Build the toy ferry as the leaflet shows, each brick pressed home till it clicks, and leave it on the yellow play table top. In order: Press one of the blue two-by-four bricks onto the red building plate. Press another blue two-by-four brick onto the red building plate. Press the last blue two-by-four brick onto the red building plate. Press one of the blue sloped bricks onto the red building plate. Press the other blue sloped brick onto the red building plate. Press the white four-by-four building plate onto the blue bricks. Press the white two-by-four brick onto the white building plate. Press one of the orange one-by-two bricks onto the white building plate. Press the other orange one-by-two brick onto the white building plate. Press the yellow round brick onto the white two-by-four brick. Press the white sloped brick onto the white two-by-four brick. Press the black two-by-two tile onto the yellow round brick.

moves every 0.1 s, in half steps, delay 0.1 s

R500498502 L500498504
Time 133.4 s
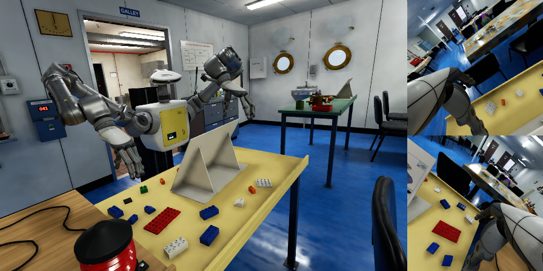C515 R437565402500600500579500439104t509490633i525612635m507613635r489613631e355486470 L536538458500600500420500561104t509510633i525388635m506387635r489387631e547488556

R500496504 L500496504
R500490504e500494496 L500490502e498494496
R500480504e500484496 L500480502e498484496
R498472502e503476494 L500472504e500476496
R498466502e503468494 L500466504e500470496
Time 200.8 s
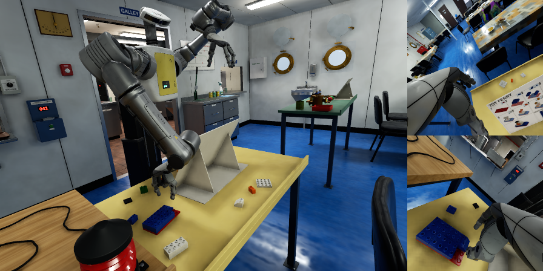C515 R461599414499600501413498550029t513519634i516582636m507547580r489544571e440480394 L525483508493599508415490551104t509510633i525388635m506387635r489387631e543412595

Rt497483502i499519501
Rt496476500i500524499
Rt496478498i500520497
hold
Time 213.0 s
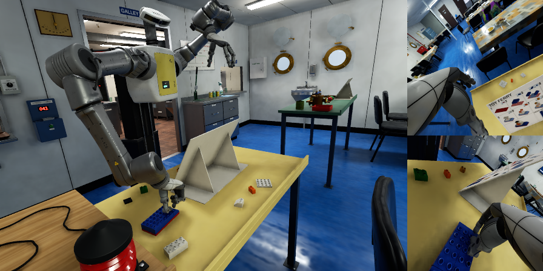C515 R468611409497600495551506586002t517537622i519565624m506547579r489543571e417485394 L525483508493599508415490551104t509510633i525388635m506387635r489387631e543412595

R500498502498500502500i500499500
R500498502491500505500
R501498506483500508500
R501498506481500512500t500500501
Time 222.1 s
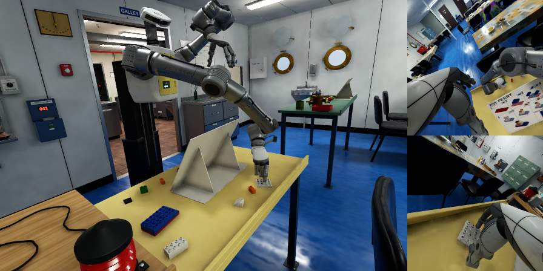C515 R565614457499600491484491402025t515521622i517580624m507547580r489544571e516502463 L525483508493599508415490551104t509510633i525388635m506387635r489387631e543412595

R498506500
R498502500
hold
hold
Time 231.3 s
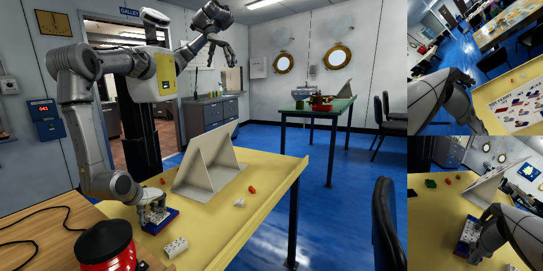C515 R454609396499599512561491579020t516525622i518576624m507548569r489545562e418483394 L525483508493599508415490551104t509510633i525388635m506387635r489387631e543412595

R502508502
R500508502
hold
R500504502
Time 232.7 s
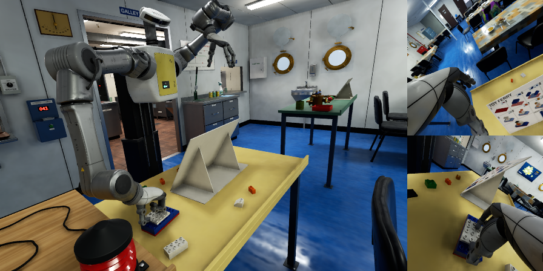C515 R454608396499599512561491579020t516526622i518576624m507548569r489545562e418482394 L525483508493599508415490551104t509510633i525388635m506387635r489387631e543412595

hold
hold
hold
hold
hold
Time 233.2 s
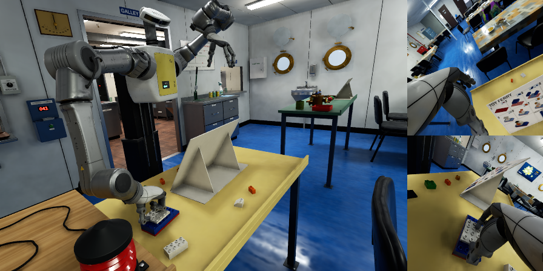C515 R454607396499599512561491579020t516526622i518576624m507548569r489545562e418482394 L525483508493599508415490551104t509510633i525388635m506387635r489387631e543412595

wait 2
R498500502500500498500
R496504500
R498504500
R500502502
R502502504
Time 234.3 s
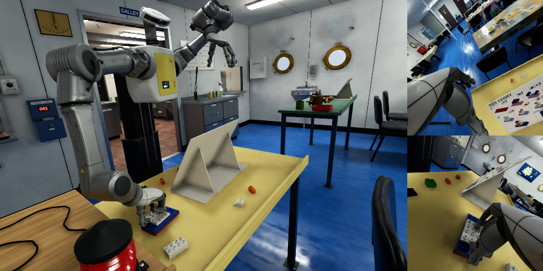C515 R454609396500599512561491579020t516525622i518576623m507548569r489545562e418484394 L525483508493599508415490551104t509510633i525388635m506387635r489387631e543412595

Rt502506499
R500504502t502506499
R500500502t502506500
Rt502506500
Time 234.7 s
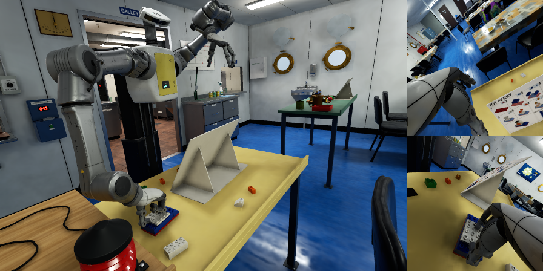C515 R454609396500599512561490579021t516525621i517575623m507548569r489545562e418484394 L525483508493599508415490551104t509510633i525388635m506387635r489387631e543412595

Rt502506499
Rt502506499
Rt502506499
Rt502506499
R498500502t502506499
R498498504t502504499i500497499
Rt501501500i500499500
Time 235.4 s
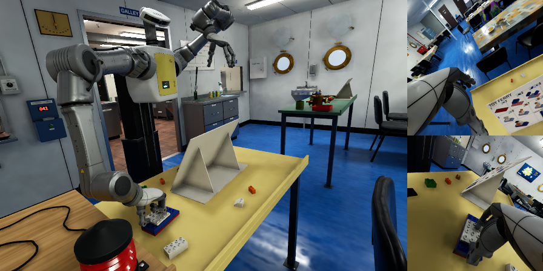C515 R454609396500599512561490579020t516525622i517576624m507548569r489545562e418484394 L525483508493599508415490551104t509510633i525388635m506387635r489387631e543412595

Rt500499500i500501500
hold
Rt500498500
Ri500502500
R500498502498500498500t500498500i500502500
Ri500502500
hold
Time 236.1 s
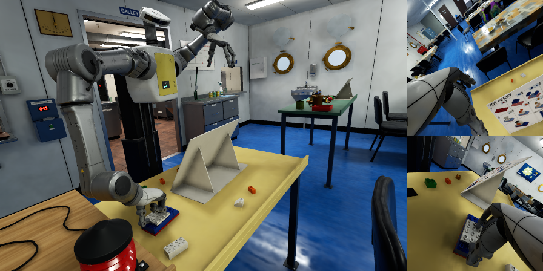C515 R454609396500599512561490579023t515523622i517578623m507548569r489545562e418483394 L525483508493599508415490551104t509510633i525388635m506387635r489387631e543412595

R498494502m500499504r500499504
R498490502m500499505
R498484502m500500506r500499505
R500478502m500500506r500499505
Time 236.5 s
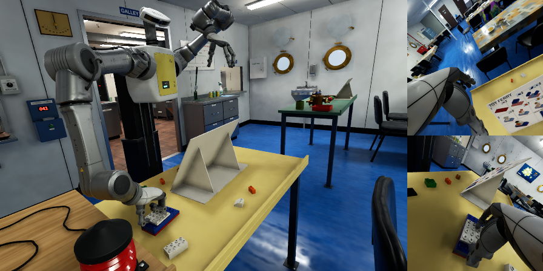C515 R454608396500599512561491579024t515522622i517579624m507547573r489544565e417482394 L525483508493599508415490551104t509510633i525388635m506387635r489387631e543412595

R500472502m500500505
R500472502r500500503
R498478504m500500502
R498484502r500500501
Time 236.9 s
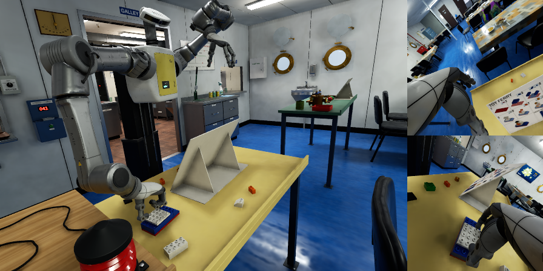C515 R454603396500599511561491579024t515522622i517579624m507547579r489544570e416478394 L525483508493599508415490551104t509510633i525388635m506387635r489387631e543412595

hold
hold
hold
Rt500499501i500502502m500500501
Rt498494507i500509508m499501513
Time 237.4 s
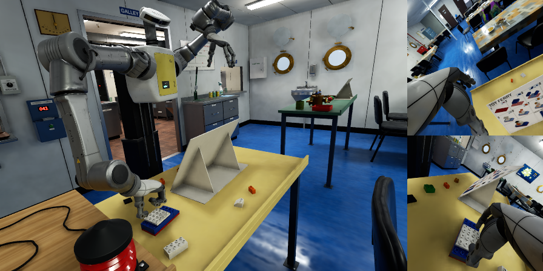C515 R454602396500599512561491579024t515522622i517579624m507547580r489544571e415477394 L525483508493599508415490551104t509510633i525388635m506387635r489387631e543412595

Rt496483512i502521512m499515537
Rt495473510i506527509m499539550
Rt496476504i508522503m501561539
Rm501544518
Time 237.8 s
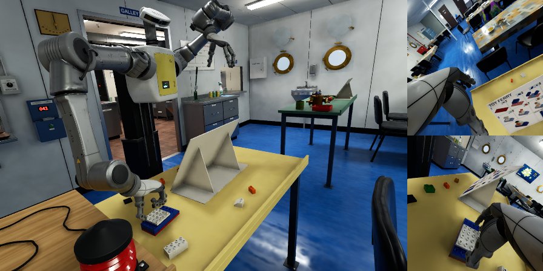C515 R454602396500599512561491579058t511506634i519601636m505560617r489544571e415477394 L525483508493599508415490551104t509510633i525388635m506387635r489387631e543412595

Rt499493499i503504499m501527503
Rm501512500
hold
hold
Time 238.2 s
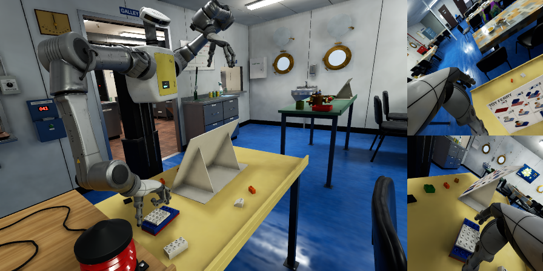C515 R454602396500599512561491579103t509490633i525611635m507609635r489544571e415477394 L525483508493599508415490551104t509510633i525388635m506387635r489387631e543412595

R494500495498498502500t501505501i501498500m500494500
R489500487496496502500t501508501i501495500m500490500
R484502478492494499500t502511501i500492500m500488500e506504499
R481502474490494499500t501509500i500495499m500495500e506502499
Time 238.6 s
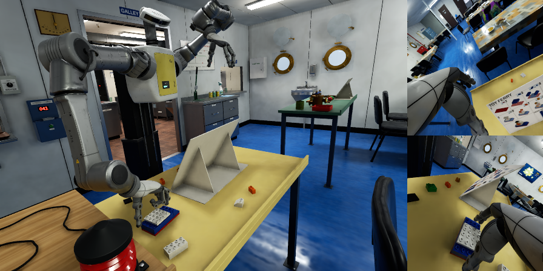C515 R453602394500599510560492580095t509495634i526605637m507607635r489544571e415477394 L525483508493599508415490551104t509510633i525388635m506387635r489387631e543412595

R481502472490494501500t500502499i500497498m500496500
R481504474490492501500t500502500i500501499m500497500
R483502476490492501500t500501500i500499500
R488502483492496501500t500505500i500499500
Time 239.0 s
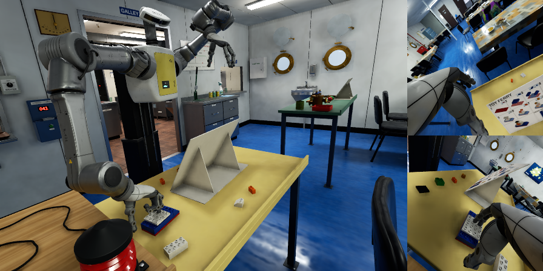C515 R449603388499600503555498583082t511502634i525600636m507600635r489544571e415477394 L525483508493599508415490551104t509510633i525388635m506387635r489387631e543412595

R493506491496498500500t500515500i500493500m500494499r500500498
R496514500t500500499i500500499m500499500r500500501
R500520502t499496500i500500499m500501500r500500501
R498524502i500502500r500500501
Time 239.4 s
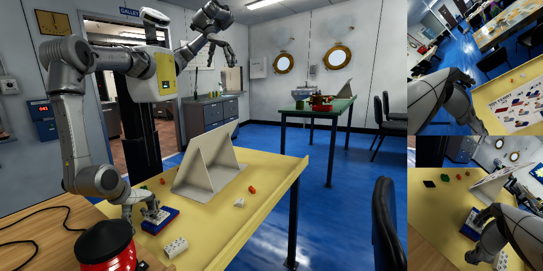C515 R448605385500600500553500585068t512512634i525596636m507595634r489544570e416478394 L525483508493599508415490551104t509510633i525388635m506387635r489387631e543412595

R498532502m499503502
R500534502i500503500m500504502
R500532502i501504500
R500530504i501505500m499504502
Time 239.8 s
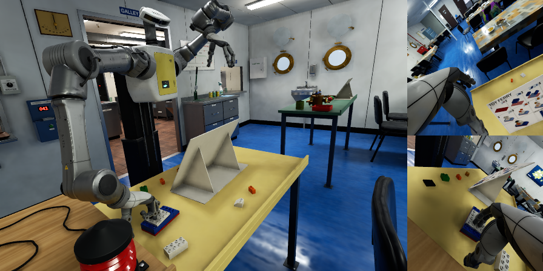C515 R447607385502600503554497584076t511504634i525595635m507596634r489544571e416482394 L525483509493599507415490551104t509510633i525388635m506387635r489387631e543412595

R500518504m499505503
R500506504i500505501
R499496506i500506501
R503486508m499505502
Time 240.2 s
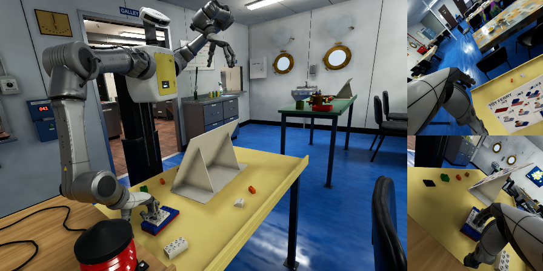C515 R447607385502600503553496584077t511503634i526596635m507597634r489544571e416482394 L525483508493599508415490551104t509510633i525388635m506387635r489387631e543412595

R511482523
R520480538m500501500
R518486536i500498500m500498499
R515496526i500497500m500497499
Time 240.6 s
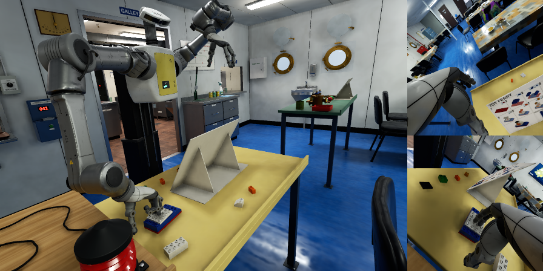C515 R450604389500600500553500585082t511503634i526602636m506602637r489544571e415476394 L525483508493599508415490551104t509510633i525388635m506387635r489387631e543412596

R507508513
R501516506
R498522502
R498528502
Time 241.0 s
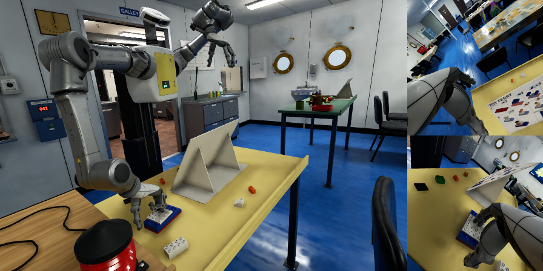C515 R452605392500600500554500584079t511503634i526599636m507599635r489544571e415477394 L525483508493599508415490551104t509510633i525388635m506387635r489387631e543412595

R498534502i500499499m500500501
R496538500e518528500
R496536500m500501503e518520500
R494530497m500502505
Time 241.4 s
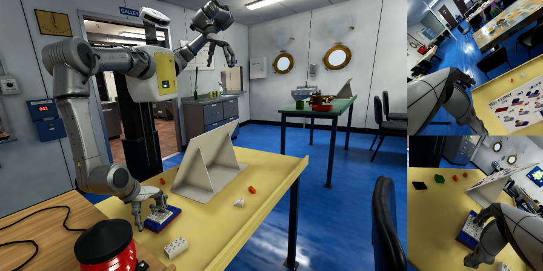C515 R453607393502600503554496584078t511503634i526598635m507597632r489544571e417480394 L525483509493599507415490551104t509510633i525388635m506387635r489387631e543412595

R494518499
R494508499m500502506
R496498500i500499501
R496490502m500502505
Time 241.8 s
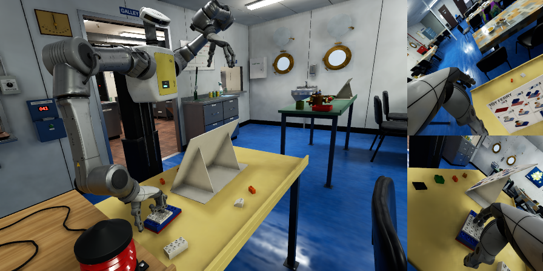C515 R452606392503600503554496584078t511503634i526598635m507598634r489544571e417479394 L525483508493599508415490551104t509510633i525388635m506387635r489387631e543412595

R498484504
R498478504
R498474504m500499498
R498474502m500499497
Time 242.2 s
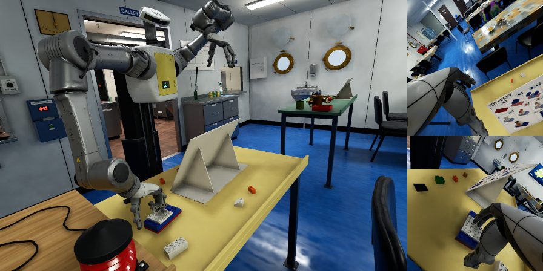C515 R452603392500600500553500585079t511503634i526598636m507600639r489544571e415475394 L525483508493599508415490551104t509510633i525388635m506387635r489387631e543412595

R498482502m500499497
R500490502
hold
hold
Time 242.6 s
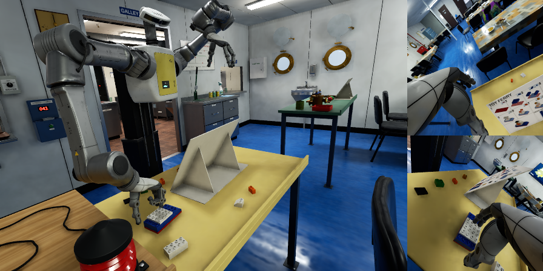C515 R452599392499600500554500584078t511503634i526598636m507598636r489544571e414472394 L525483508493599508415490551104t509510633i525388635m506387635r489387631e543412595

R498498502
hold
hold
R495496506500494500500
R490494513500488500500
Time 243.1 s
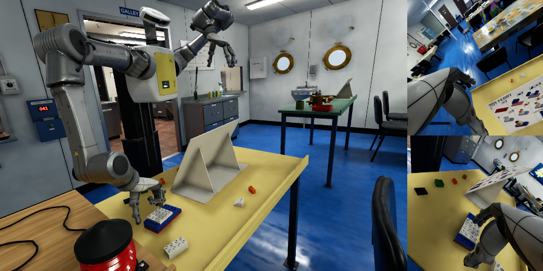C515 R452599392499600500553500585078t511503634i526598636m507598635r489544571e414472394 L525483508493599508415490551104t509510633i525388635m506387635r489387631e543412595

R481492522500480500500
R475494529500472500500
R468496537500464500500
R465498540500458502500
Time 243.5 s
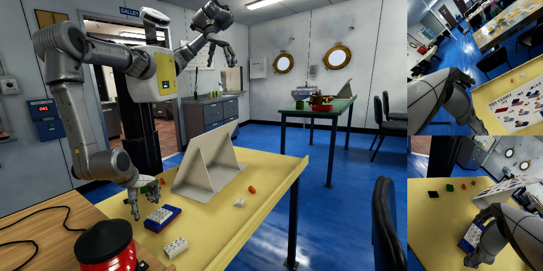C515 R448598397500600499538501593078t511503634i526598636m507598635r489544571e413470395 L525483508493599508415490551104t509510633i525388635m506387635r489387631e543412595

R463498542500452502500
R465498542500448502500
R468498537500448502500
R479498528502448502500
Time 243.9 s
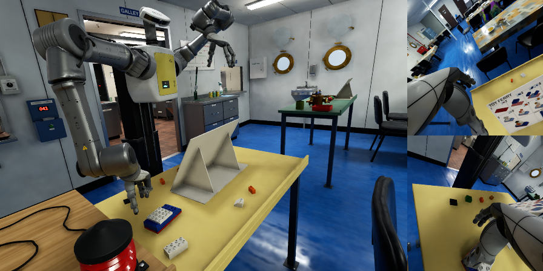C515 R440598405500600498502502600078t511503634i526598636m507598635r489544571e414469395 L525483508493599508415490551104t509510633i525388635m506387635r489387631e543412595

R499500506502446502500
R520500482502446502500
R532498469500446502500e547524495
R534498468500446502500e543522497
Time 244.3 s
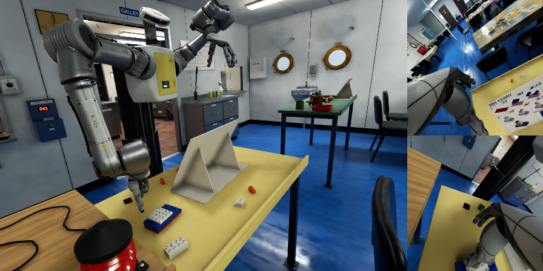C515 R441598404500600499463501593078t511503634i526598636m507598635r489544571e420470394 L525483508493599508415490551104t509510633i525388635m506387635r489387631e543412595

R529500471500448504500e548522499
R531498471500448502500
R531498471500446502500
R531498471498446502500
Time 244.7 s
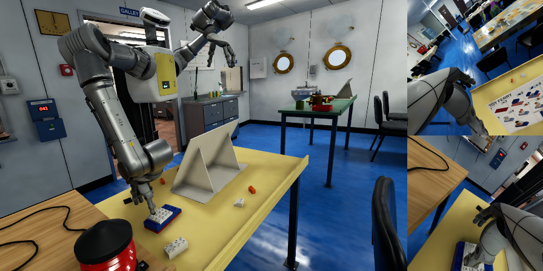C515 R447598398500600499433500575078t511503634i526598636m507598635r489544571e429474393 L525483508493599508415490551104t509510633i525388635m506387635r489387631e543412595

R532498469498448502500
R532498469500448502500
R533498472500446502500
R532498469498446502500
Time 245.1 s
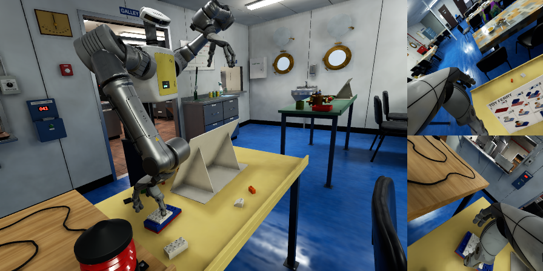C515 R454599390499600499408500538078t511503634i526598636m507598635r489544571e438475394 L525483508493599508415490551104t509510633i525388635m506387635r489387631e543412595

R532498469498446502500
R534498470500446502500
R534498468500448502500
R534498468498448500500
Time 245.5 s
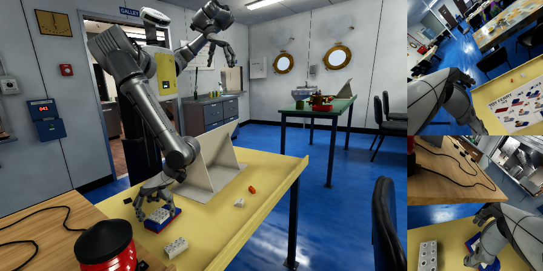C515 R461599383499600500400499499078t511503634i526598636m507598635r489544571e446476395 L525483508493599508415490551104t509510633i525388635m506387635r489387631e543412595

R536498466498448500500
R538500464500448502500
R538504464500450502500
R534506466500454500500
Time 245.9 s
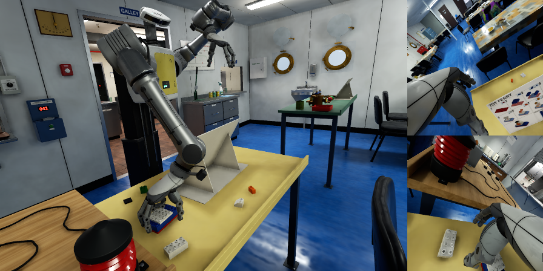C515 R469599375498600500408498461078t511503634i526598636m507598635r489544571e451476396 L525483508493599508415490551104t509510633i525388635m506387635r489387631e543412595

R529508473498464500500
R523510478498472500500
R515512488498480500500
R509512495500488500500
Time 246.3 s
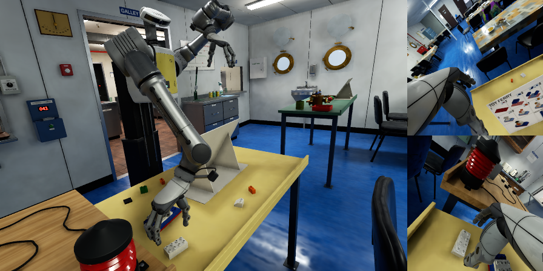C515 R475602369498600499421498439078t511503634i526598636m507598635r489544571e455477397 L525483508493599508415490551104t509510633i525388635m506387635r489387631e543412595

R502508498
hold
R498500502
hold
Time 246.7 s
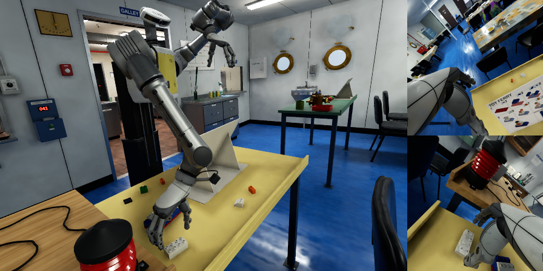C515 R476603368498600499423498437078t511503634i526598636m507598635r489544571e456479398 L525483508493599508415490551104t509510633i525388635m506387635r489387631e543412595

hold
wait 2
R500504504498498500500
R500514504
R500524502
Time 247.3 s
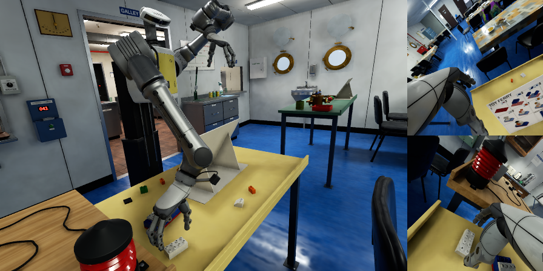C515 R476605368498600499423498436078t511503634i526598636m507598635r489544571e457479398 L525483508493599508415490551104t509510633i525388635m506387635r489387631e543412595

R500528502
R498526502
R500520502498500498500
R498512504
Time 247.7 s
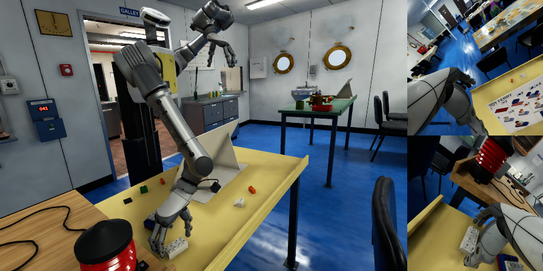C515 R476611368498600499423498436078t511503634i526598636m507598635r489544571e459485399 L525483508493599508415490551104t509510633i525388635m506387635r489387631e543412595

R498506504
R500502502
hold
hold
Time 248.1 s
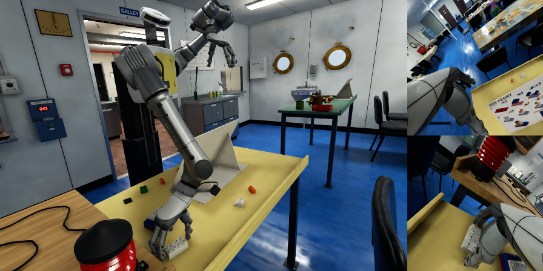C515 R476613368499600498423498436078t511503634i526598636m507598635r489544571e459487400 L525483508493599508415490551104t509510633i525388635m506387635r489387631e543412595

Ri500499500m500498500
Rt501503500i500496500m500495500
hold
Ri500496500m500495500
Rt501503500i500496500m500495500
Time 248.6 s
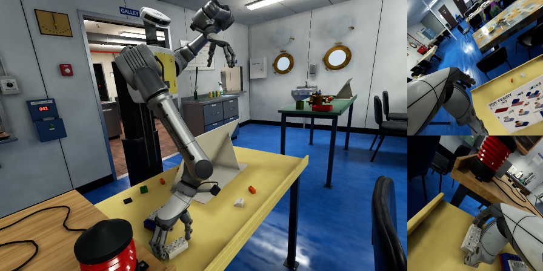C515 R476613368499600498423498436072t511506634i526594636m507594635r489544571e459487400 L525483508493599508415490551104t509510633i525388635m506387635r489387631e543412595

Rt501503500i500496500m500495500
Rt501504500i500496500m500495500
Rt501504500i500496500m500495500
Rt501504500i500495500m500495500
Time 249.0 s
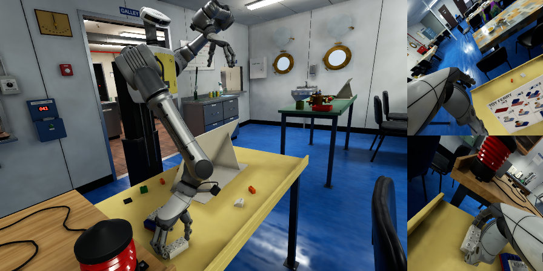C515 R476613368499600498423498436063t512509634i526589636m507588636r489544571e459487400 L525483508493599508415490551104t509510633i525388635m506387635r489387631e543412595

Rt500499500i500495500m500499500
Rt500501500i500500499
Rt501517499i499494499m500492498r500500499
Rt503535494i499486498m499484496r500500497
